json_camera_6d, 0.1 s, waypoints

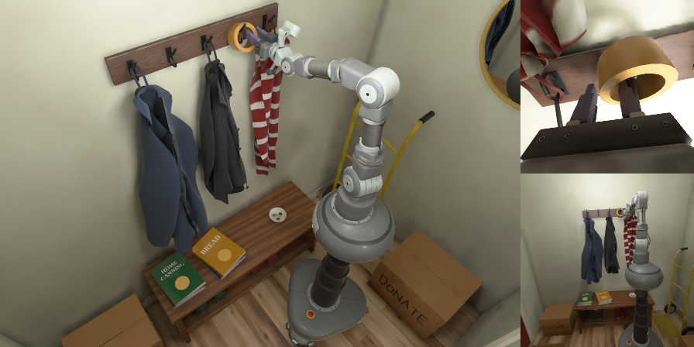R -25 -531 1315, -64 -66 40, -76 48 -43, 36. Camera 1839, 2 -65 -76
{"arm": {"position": [-0.025, -0.531, 1.315], "rotation": [-0.095, 0.582, 0.807, -0.764, 0.477, -0.434], "gripper": 0.036}}

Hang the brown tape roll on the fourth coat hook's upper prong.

{"arm": {"position": [-0.011, -0.517, 1.306], "rotation": [-0.097, 0.580, 0.809, -0.762, 0.479, -0.435], "gripper": 0.036}}
